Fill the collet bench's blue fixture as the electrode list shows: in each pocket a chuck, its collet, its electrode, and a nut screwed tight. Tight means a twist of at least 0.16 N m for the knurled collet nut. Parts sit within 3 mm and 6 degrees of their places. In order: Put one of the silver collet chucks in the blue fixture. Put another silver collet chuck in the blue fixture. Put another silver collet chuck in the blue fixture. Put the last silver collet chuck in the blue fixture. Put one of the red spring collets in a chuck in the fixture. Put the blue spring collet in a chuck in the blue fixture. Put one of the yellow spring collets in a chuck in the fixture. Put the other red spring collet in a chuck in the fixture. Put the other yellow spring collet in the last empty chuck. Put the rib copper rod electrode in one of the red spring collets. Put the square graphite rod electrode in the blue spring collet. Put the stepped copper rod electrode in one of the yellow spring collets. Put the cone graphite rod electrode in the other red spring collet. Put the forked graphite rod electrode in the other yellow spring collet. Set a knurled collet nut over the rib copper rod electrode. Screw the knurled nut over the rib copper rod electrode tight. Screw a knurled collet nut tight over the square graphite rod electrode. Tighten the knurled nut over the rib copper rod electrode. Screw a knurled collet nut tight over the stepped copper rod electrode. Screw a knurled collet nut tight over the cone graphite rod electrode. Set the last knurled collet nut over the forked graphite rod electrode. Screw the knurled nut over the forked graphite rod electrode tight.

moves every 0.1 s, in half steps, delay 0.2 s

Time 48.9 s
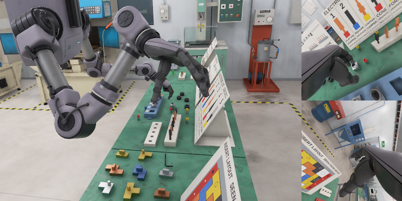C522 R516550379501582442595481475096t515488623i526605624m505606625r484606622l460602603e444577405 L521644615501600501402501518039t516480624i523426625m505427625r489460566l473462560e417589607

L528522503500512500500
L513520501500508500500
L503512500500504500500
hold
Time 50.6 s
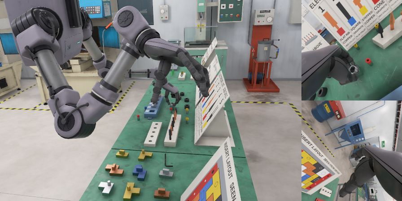C522 R516550379501582442595481475096t515488623i526605624m505606625r484606622l460602603e444577405 L528655615500600500404500528023t515473624i522435625m505436625r489460566l473462560e430589601

Lt500496500i500499500m500505500
Lt501497499i500503499m500501499
Lt501489497i499508499m500504498r500500498l500500498
Lt502481494i499512497m500508496r500500497
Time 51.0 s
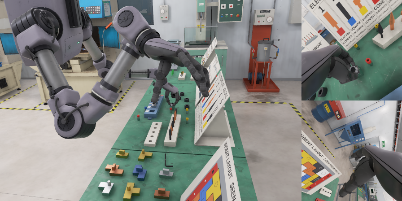C522 R516550379501582442595481475096t515488623i526605624m505606625r484606622l460602603e444577405 L528655615500600500404500528019t515471625i522436625m505439626r489460566l473462560e430589601

Lt502480493m500509496l500500497
Lt502480493i499511496m500510496r500500497
Lr500500497l500500498
Li499512496l500500498
L500498500r500500497l500500498
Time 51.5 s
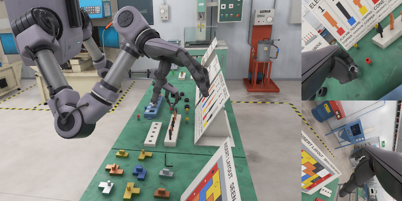C522 R516550379501582442595481475096t515488623i526605624m505606625r484606622l460602603e444577405 L528655615500600500404500528015t515469624i522438625m505440625r489460562l473462557e430589601

L500488500
L499472499501498501500r500499497l500499498
L489452494500496500500
L475440486500494500500
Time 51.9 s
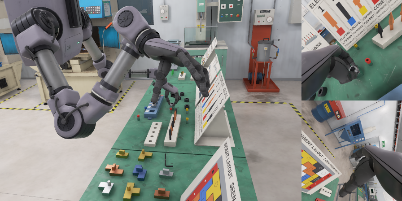C522 R516550379501582442595481475096t515488623i526605624m505606625r484606622l460602603e444577405 L527654615500600500404500527015t515469624i522438625m505440625r489460559l473462554e429589602

L450442473500492500500r500499499l500499498
L434450462500492500500
L419468456499494501500
L417482453499494501500r500499499l500499499
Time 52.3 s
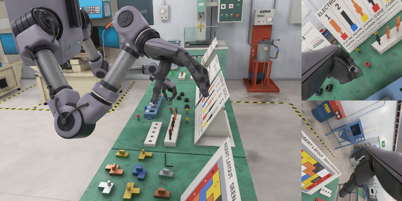C522 R516550379501582443595481475096t515488623i526605624m505606625r484606622l460602603e444577405 L520642611500600501403500522015t515469624i522438625m505440625r488459557l472461552e414589606

L421496455499494501500
L428508459499494501500
L445516470500494500500
L462520479500494500500
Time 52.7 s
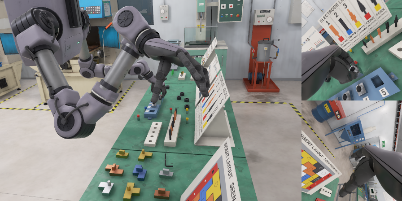C522 R516550379501582443595481475096t515488623i526605624m505606625r484606622l460602603e444577405 L502639601500600501402499518015t515469624i522438625m505440625r488458556l472460551e396588606

L477518486
L490514493499498501500
L497508500
L500504500500498500500
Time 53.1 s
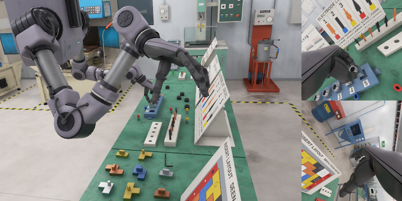C522 R516550379501582442595481475096t515488623i526605624m505606625r484606622l460602603e444577405 L495643597499600501401499514015t515469624i522438625m505440625r488457556l472460551e390590601

L500502500
hold
hold
hold
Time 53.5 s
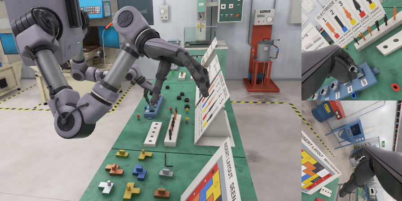C522 R516550379501582442595481475096t515488623i526605624m505606625r484606622l460602603e444577405 L495644597499600500401499513015t515469624i522438625m505440625r488457556l472460551e390590600

hold
L500508500499504496500
L500514500497508492500
L499514501
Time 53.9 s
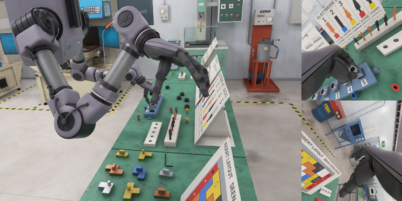C522 R516550379501582442595481475096t515488623i526605624m505606625r484606622l460602603e444577405 L495645597500600500401500514015t515469624i522438625m505440625r488457556l472460551e390590600

L500508500
L501506499
L500506500
L499506501
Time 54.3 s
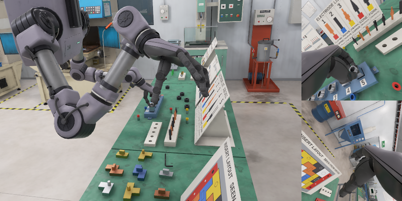C522 R516550379501582442595481475096t515488623i526605624m505606625r484606622l460602603e444577405 L495648597503600499401503516015t515469624i522438625m505440625r488457556l472460551e389590600

L500506500
hold
hold
hold
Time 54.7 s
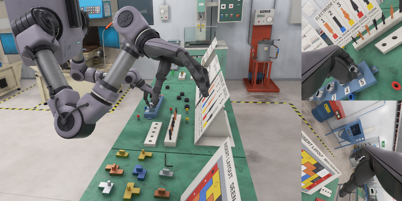C522 R516550379501582442595481475096t515488623i526605624m505606625r484606622l460602603e444577405 L495649597503600499401503516015t515469624i522438625m505440625r488457556l472460551e389590599

L501506501
L501512501
L500514500
L500510500
L500508500
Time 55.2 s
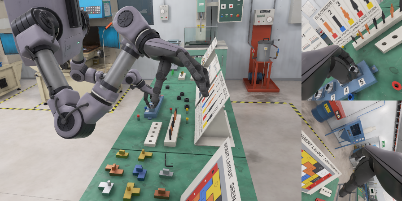C522 R516550379501582442595481475096t515488623i526605624m505606625r484606622l460602603e444577405 L495651597503600499401503516015t515469624i522438625m505440625r488457556l472460551e390591598

hold
hold
L501500501
hold
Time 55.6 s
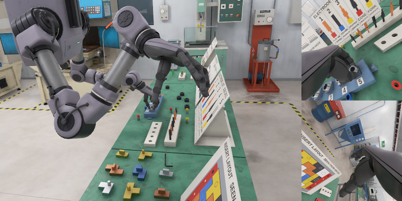C522 R516550379501582442595481475096t515488623i526605624m505606625r484606622l460602603e444577405 L495652597503600499401503516015t515469624i522438625m505440625r488457556l472460551e390591598

hold
L500500500500498500500t502485496i499509498m500507497
Lt501495499i500503499m500502499
L500500500500498500500t500501500i500499500m500499500
hold
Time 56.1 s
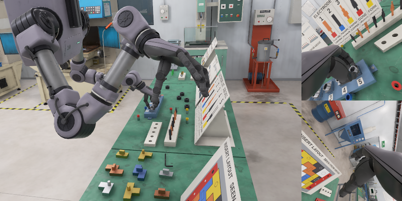C522 R516550379501582442595481475096t515488623i526605624m505606625r484606622l460602603e444577405 L495652597503600499401503516016t515470624i522438626m505440625r488457556l472460551e390591598

Li500499500m500499500
Lt500501500i500499500m500499500
Lt500503500i500497500m500497500
Lt500507500i501493500m500491500r500501503l500501502
Lt500509500i501491500m500488500r500502506l500501504
L500496500t500501500i500499500m500497500r500503506l500501504
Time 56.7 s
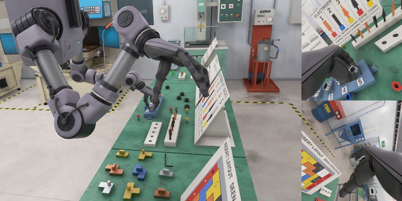C522 R516550379501582442595481475096t515488623i526605624m505606625r484606622l460602603e444577405 L495652597503600499401503515022t515473624i522435626m505437625r488457556l472460551e390591597

L500484500t500499500i500501500m500501500r500501506l500501505
L494470497500498500500m500503500r500500505l500501504
L479462487l500501504
L459464473500498503500r500500502l500501502
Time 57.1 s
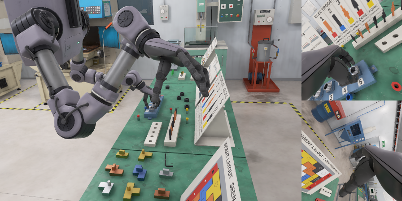C522 R516550379501582442595481475096t515488623i526605624m505606625r484606622l460602603e444577405 L495650597503600499401503515031t515477624i522431626m505431625r489460563l473461556e389590599

L442476459
L432494452501498501500
L432510452
L443522460499498501500
